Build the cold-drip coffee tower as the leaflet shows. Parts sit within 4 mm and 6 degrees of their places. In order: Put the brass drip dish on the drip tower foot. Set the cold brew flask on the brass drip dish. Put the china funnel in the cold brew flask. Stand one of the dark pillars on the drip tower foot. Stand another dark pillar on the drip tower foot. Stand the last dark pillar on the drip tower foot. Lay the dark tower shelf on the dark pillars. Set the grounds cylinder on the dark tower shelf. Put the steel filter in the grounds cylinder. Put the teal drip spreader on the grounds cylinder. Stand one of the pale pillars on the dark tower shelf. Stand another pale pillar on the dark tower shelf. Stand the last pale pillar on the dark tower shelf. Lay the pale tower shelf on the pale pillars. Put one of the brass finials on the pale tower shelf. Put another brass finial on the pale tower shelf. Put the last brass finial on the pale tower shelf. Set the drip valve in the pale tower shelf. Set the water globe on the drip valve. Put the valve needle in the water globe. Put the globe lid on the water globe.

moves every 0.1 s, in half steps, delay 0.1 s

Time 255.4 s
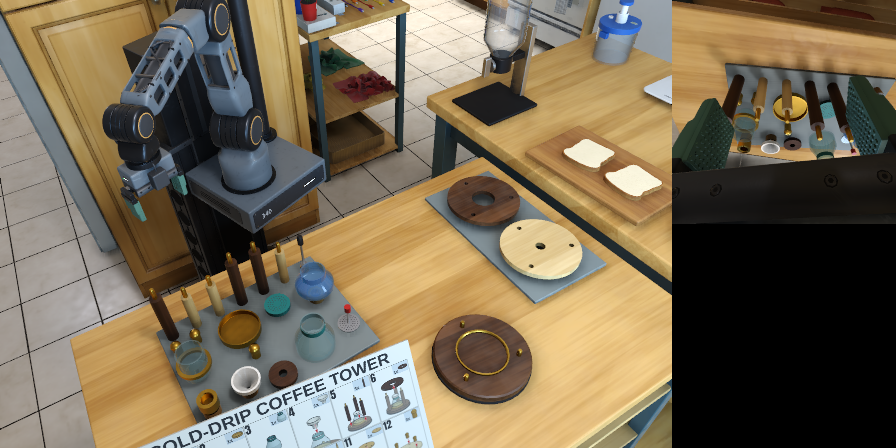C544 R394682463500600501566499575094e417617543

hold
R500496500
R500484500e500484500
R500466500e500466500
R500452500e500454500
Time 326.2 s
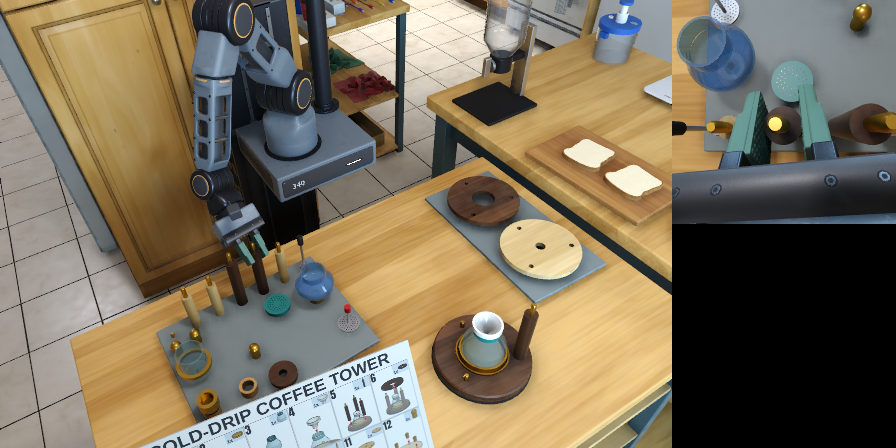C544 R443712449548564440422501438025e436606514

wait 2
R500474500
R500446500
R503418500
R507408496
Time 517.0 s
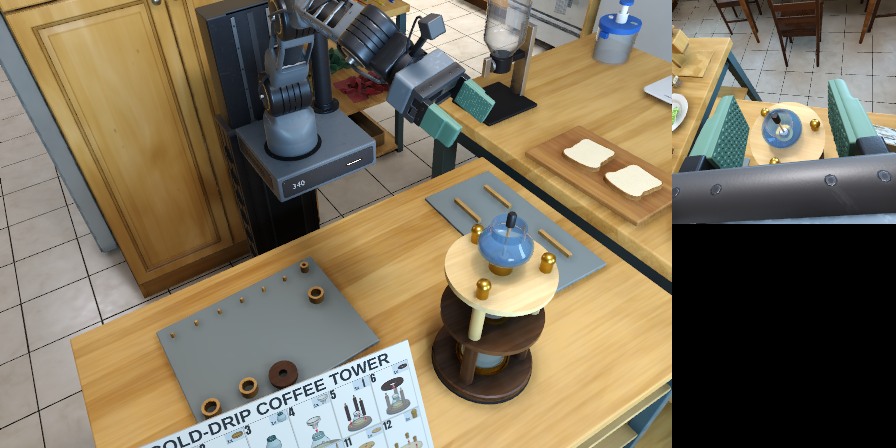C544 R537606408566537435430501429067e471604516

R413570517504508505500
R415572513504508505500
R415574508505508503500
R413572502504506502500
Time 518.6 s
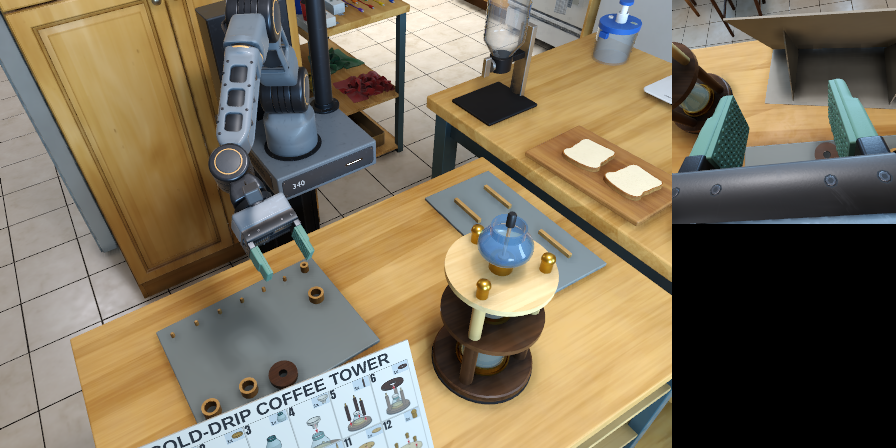C544 R469664397550547427417501444067e451606510

R463592481501506502500
R471598487503506503500
R482606491
R491610495501504502500
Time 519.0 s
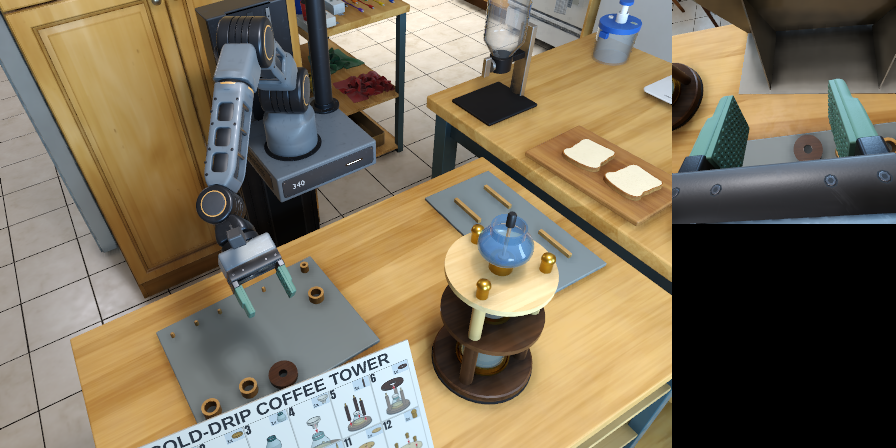C544 R460683392546548426415501448067e447614500

R496612498501504502500
R500612500501504502500
R501610502501504502500
R501606502501504502500
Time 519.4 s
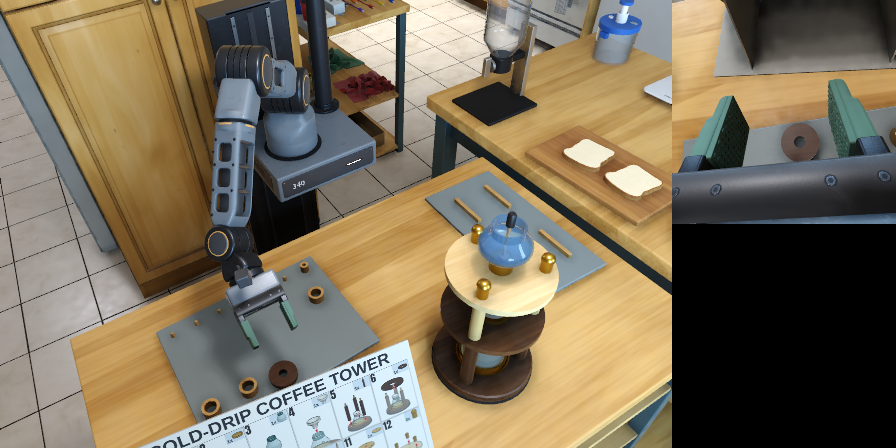C544 R459703392544549425414501450067e446625491

R501584502
R500560500500502500500
R500530500500502500500
hold
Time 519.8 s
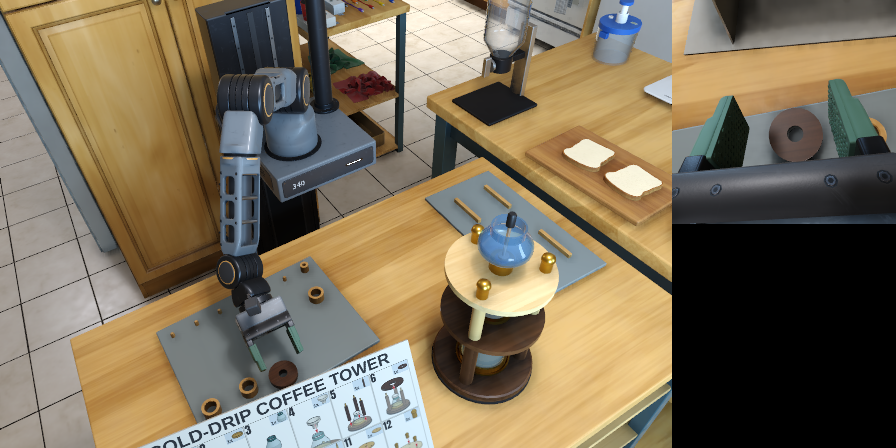C544 R459724391542550424412501452067e445636485

hold
R498500501
hold
R500512500
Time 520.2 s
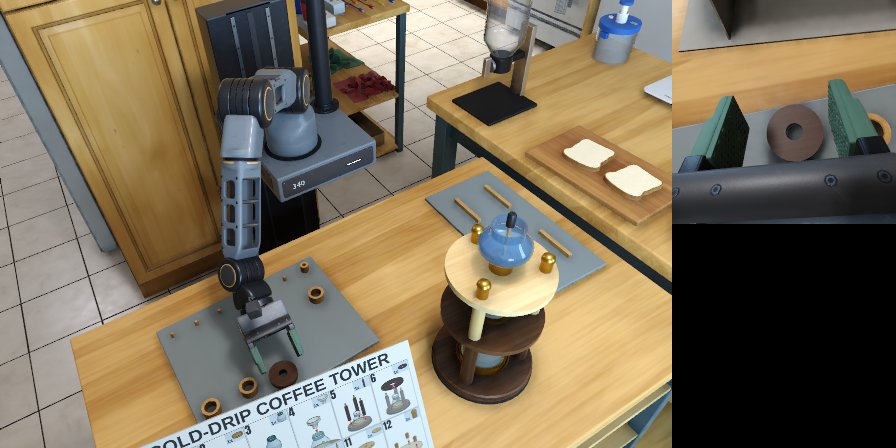C544 R459725392542550424412501452067e445637484

R499534498
R497548500
R497546500
R498532501
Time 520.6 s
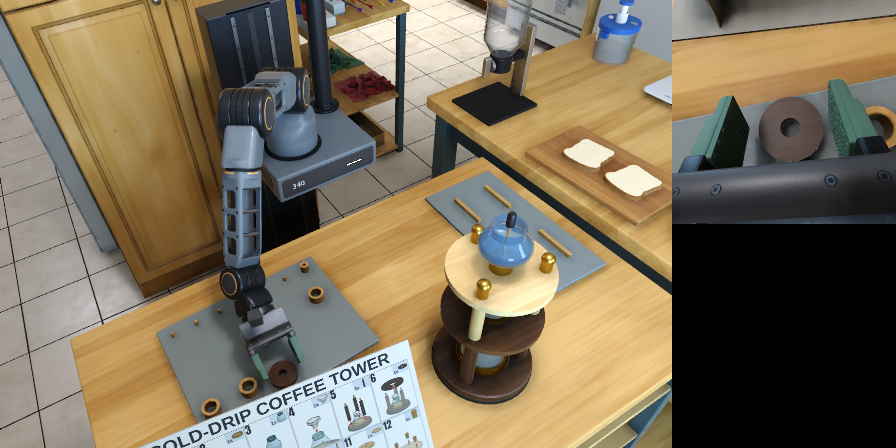C544 R459731391542550424412501452067e445641483

R500516500
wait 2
R500500500500500500460
R500500500500500500460
R500500500500500500460
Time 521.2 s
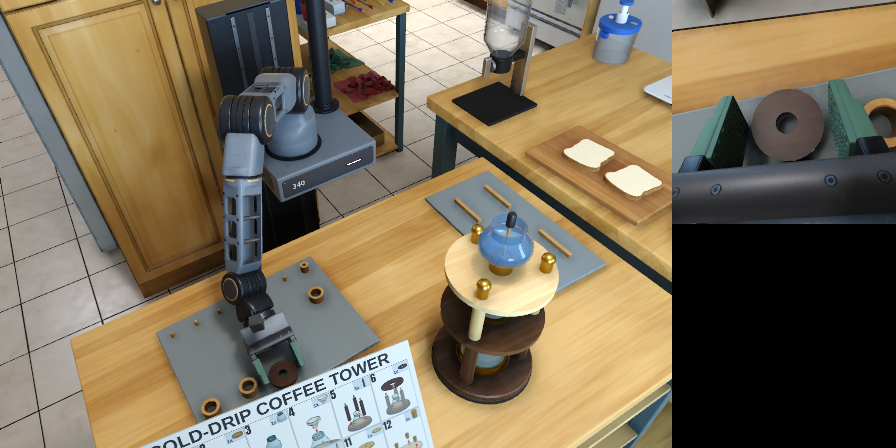C544 R458736392542550424412501452067e445645481

hold
R500500500500500500460
R500500500500500500490
R500500500500500500490
R500500500500500500490
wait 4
R500474500
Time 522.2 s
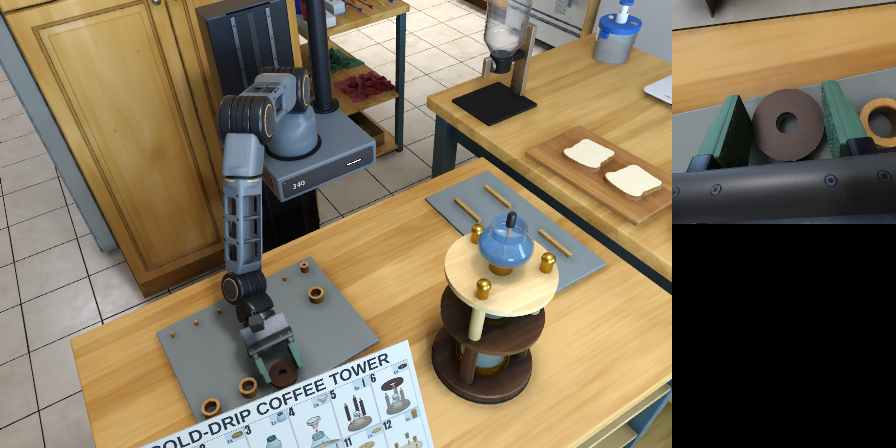C544 R458736392542550424412501452058e445645481

R503446500
R507416499
R514406501
R521396501500498500500
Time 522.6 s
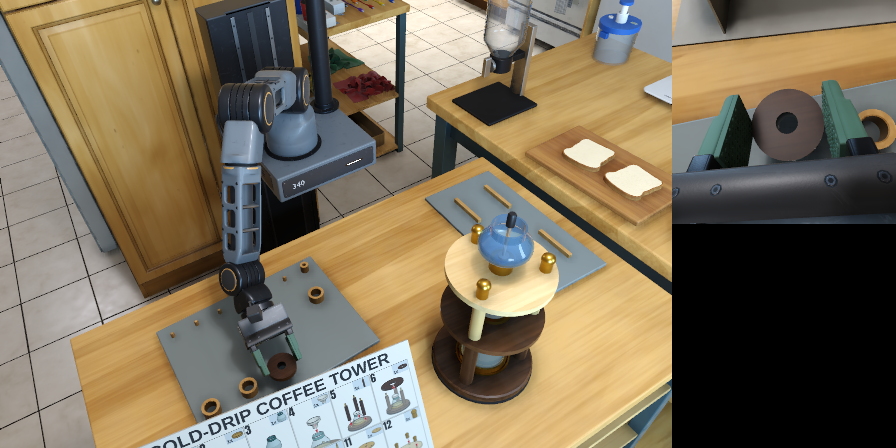C544 R459729392542550424412501452058e445637484

R531398503500496500500
R541406502500494500500
R552408504500494500500
R562414506500494500500
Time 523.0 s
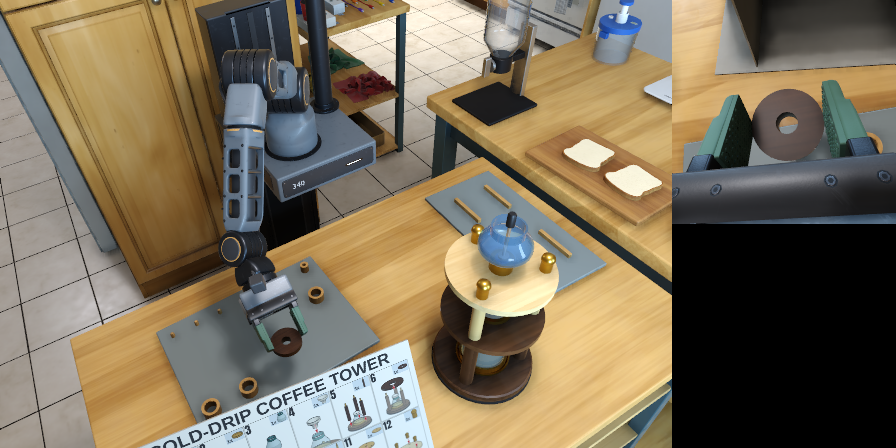C544 R464708392543550425413501451058e449624492

R570416507500494500500
R579424507500492500500
R586426507500492500500
R592426507500490500500
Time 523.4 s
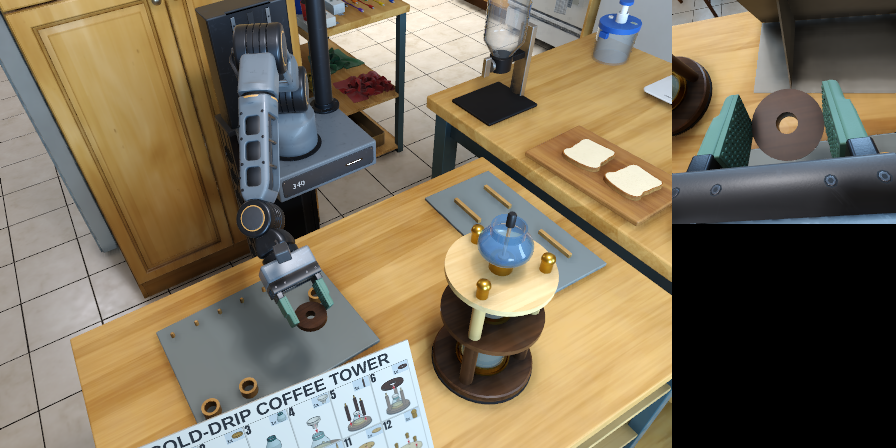C544 R479688393547550427416501446058e455615499

R592428507500490500500
R590428509500492500500
R590428509500492500500
R592428507499490498500
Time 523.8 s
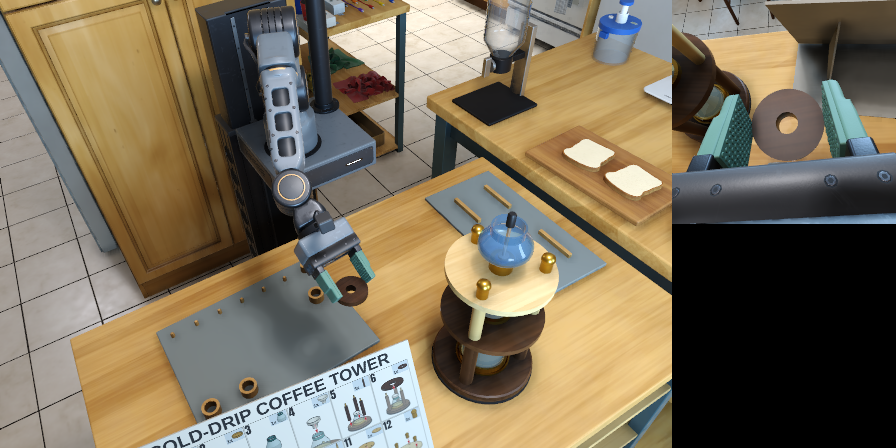C544 R498674395551551431419501441058e462610504

R592428507500490497500
R590428509502492499500
R590428509500492500500
R590428509500492500500
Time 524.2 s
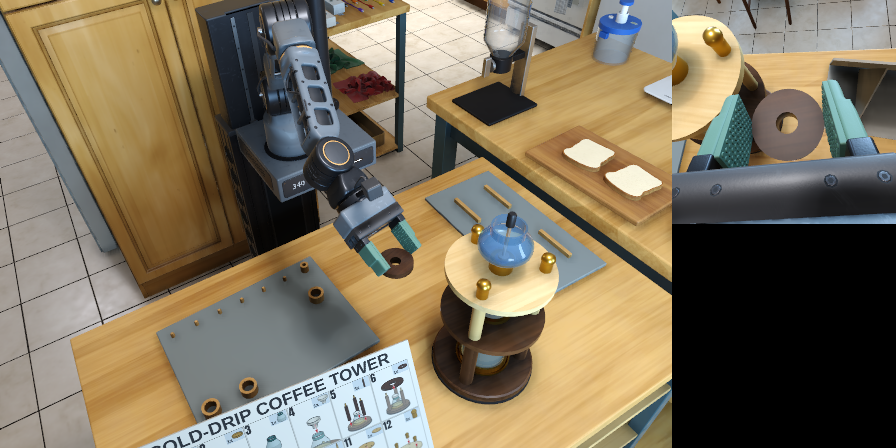C544 R517659397556551434423501436058e468609508

R592428507500490500500
R590428509500490500500
R590428509499492498500
R590428509499492498500
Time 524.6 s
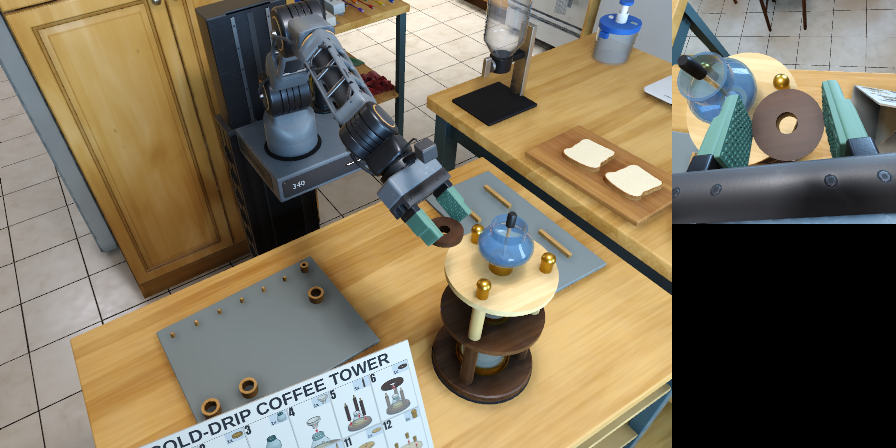C544 R533645398559551437427501432058e474611507

R589432510500492500500
R579450507500492500500
R565470506500492497500
R542500504500494497500
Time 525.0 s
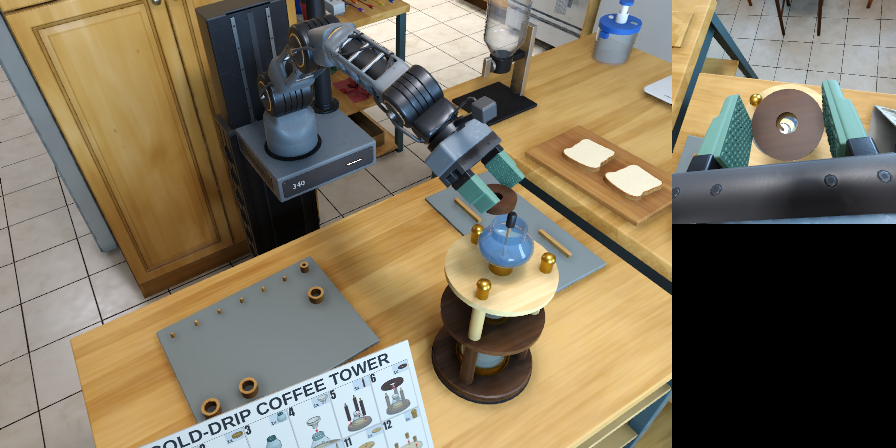C544 R552631400563551441431500427058e483619503

R518522500
R504522502
hold
R500500500
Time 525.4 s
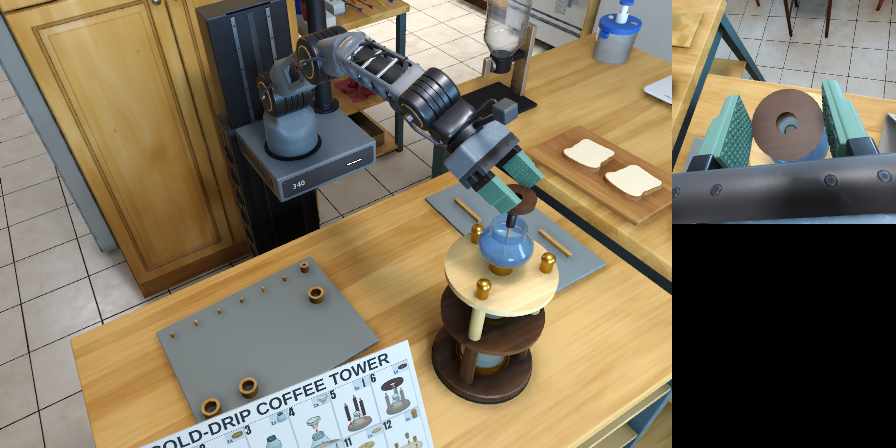C544 R560632401565550443434501425058e486622501

hold
hold
R498510501498500501500
R500520503
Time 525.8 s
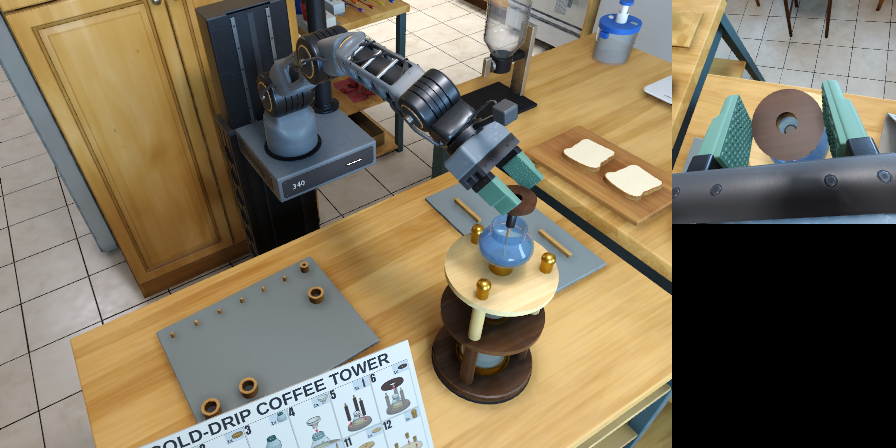C544 R560633401565550443434501425058e486622501

R501524502
R500522500
R500528500
R500532500
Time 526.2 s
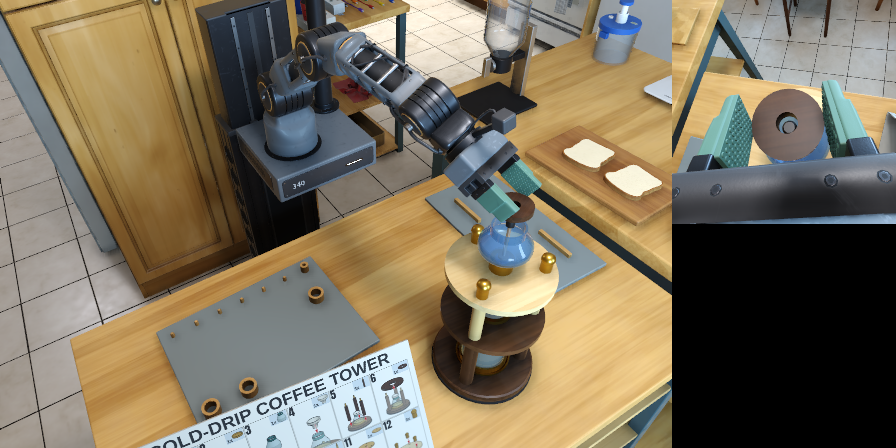C544 R560636401565550443434500425058e485621502

R500530500
R500524500
R498520501
R498518501
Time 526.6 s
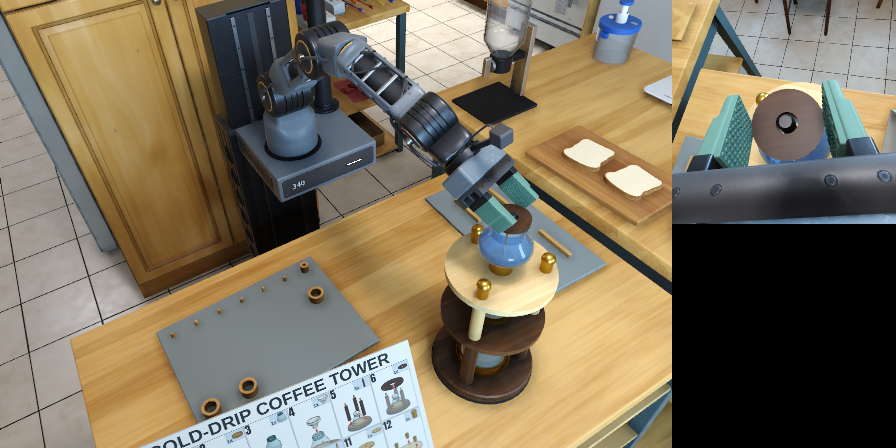C544 R560642401565550443434500425058e485620503

hold
hold
hold
R500502500
hold
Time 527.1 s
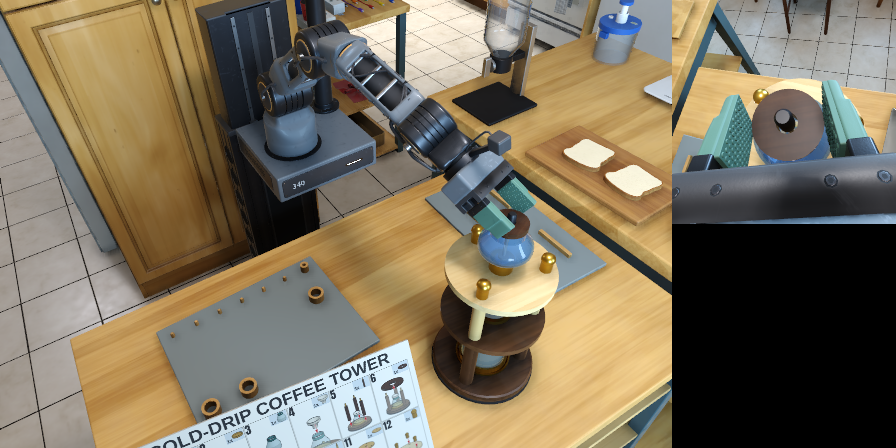C544 R559645401565550443434500425058e485620503

R500504500
hold
hold
R502504499501500502513
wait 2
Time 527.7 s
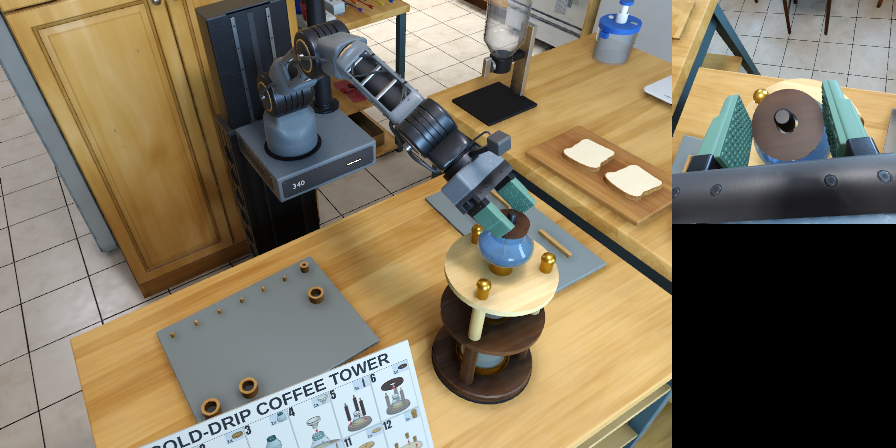C544 R559645401565550443433501425058e485620503

hold
hold
hold
hold
